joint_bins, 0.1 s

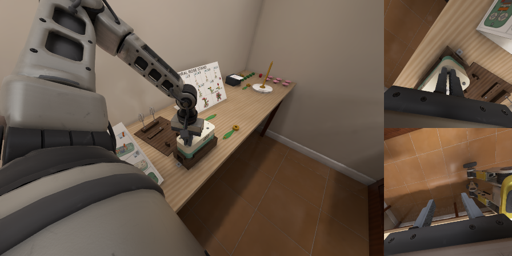R joints 103 56 -76 125 -70 106 -17, 328 -201 345, 0 0 -100, -100 0 0, 60. L joints -37 127 8 125 -82 46 75, 336 319 153, 0 1 -100, -46 89 1, 7. Torso joints 471. Base. Head 45 42. Camera 99 59 551, 52 53 -67, 71 -71 0

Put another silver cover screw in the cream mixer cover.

128 128 128 128 128 128 128 139 128 125 129 128 126 130 86 0 128 128 128 128 128 128
